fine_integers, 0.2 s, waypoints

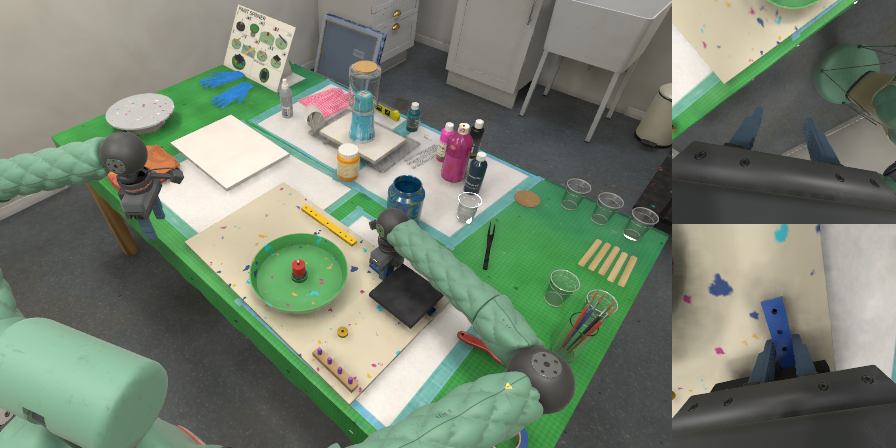R 797 -221 26, 0 0 -100, 91 -42 0, 24. L 497 280 317, 0 -1 -100, -92 -39 0, 57. Base. Camera 8 -401 1061, 64 28 -72, 40 -92 0
79747,-22130,2611,-26435,-16957,15,2369,49740,28012,31703,26186,-17292,67,5720,0,0,0

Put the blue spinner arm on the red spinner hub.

80050,-21353,2871,-26438,-16962,-48,1186,49745,28002,31701,26193,-17298,58,5720,0,0,0
